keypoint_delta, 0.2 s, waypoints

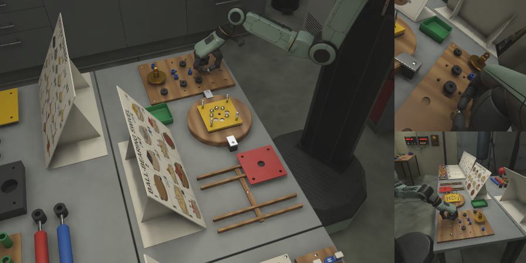R 21 1052 1260, 0 100 0, -97 0 -22, 2, tips 22 38 129, 25 66 131, 8 52 84, -13 49 74. Base. Camera 1071, -1 75 66, 100 2 0

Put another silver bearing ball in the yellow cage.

R502460486497500498505500502t500506498i501493496m500500496r500501497 B500500500
